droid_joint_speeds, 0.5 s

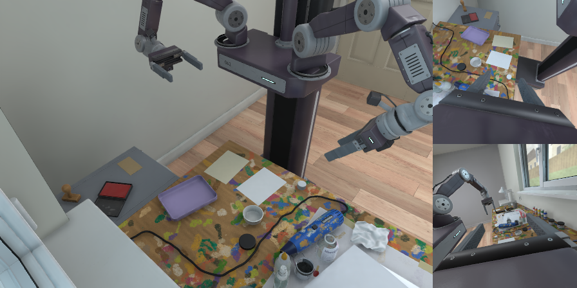R joints 25 47 113 69 93 18, 397 -71 341, 7 99 -7, 100 -7 1, 110. L joints 66 50 79 22 85 19, 284 444 239, 13 -62 -77, -99 -9 -10, 73. Torso joints 697. Camera 933 698 817, -49 -58 -65, -73 68 -5

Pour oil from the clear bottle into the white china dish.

[0.00, 0.00, 0.00, 0.00, 0.00, 0.00, 0.00, -0.55, 0.17, -0.36, -0.66, -0.06, -0.90, 0.34, 0.000]
